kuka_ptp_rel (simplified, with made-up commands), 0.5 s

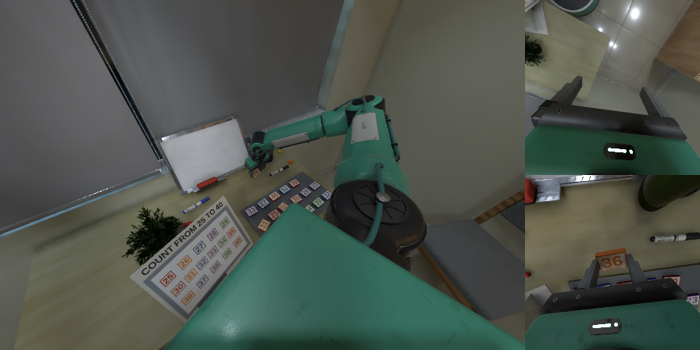R joints 87 76 -113 101 -107 56 41, 532 -524 868, 20 -8 -98, -17 -98 5, 51. L joints 154 65 -134 92 114 -105 21, 504 497 1304, 0 0 -100, 0 100 0, 110. Torso joints 690. Base. Head -50 45. Camera 106 -62 1483, 45 -54 -71, -77 -64 0

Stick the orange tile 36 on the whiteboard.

R: PTP_REL {A1 -3.00, A2 -14.08, A3 2.54, A4 1.55, A5 -21.35, A6 -1.59, A7 28.52}
R: GRIP(42.3)
L: PTP_REL {A1 0.04, A2 0.12, A3 -0.03, A4 0.14, A5 -0.06, A6 0.03, A7 0.05}
SET_torso({t1 0.9})
